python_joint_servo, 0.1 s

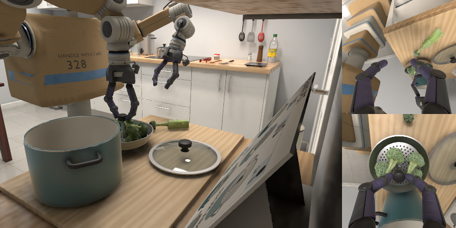R joints 121 14 -110 97 -74 27 168, 396 -147 107, 0 0 -100, 100 6 0, 24, tips 0 -21 145, 0 20 146. L joints 126 35 -114 110 -47 38 -19, 353 119 149, -14 -47 -87, 96 -29 0, 52, tips 0 35 146, 0 -34 147. Torso joints 455. Base. Camera 870 -644 341, -50 80 -32, 85 53 2
right.servo_j([2.117, 0.250, -1.914, 1.696, -1.297, 0.463, 2.933])
right.gripper.move(0.024)
right.move_thumb(0.000, -0.021, 0.145)
right.move_index(0.000, 0.020, 0.146)
left.servo_j([2.192, 0.608, -1.986, 1.918, -0.816, 0.655, -0.328])
left.gripper.move(0.052)
left.move_thumb(0.000, 0.035, 0.146)
left.move_index(0.000, -0.034, 0.147)
torso.move(0.455)
base.move(0.000, 0.000, 0.000)

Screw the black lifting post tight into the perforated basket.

right.servo_j([2.114, 0.254, -1.914, 1.697, -1.294, 0.463, 2.930])
right.gripper.move(0.030)
right.move_thumb(0.000, -0.023, 0.145)
right.move_index(0.000, 0.022, 0.146)
left.gripper.move(0.053)
left.move_index(0.000, -0.035, 0.147)
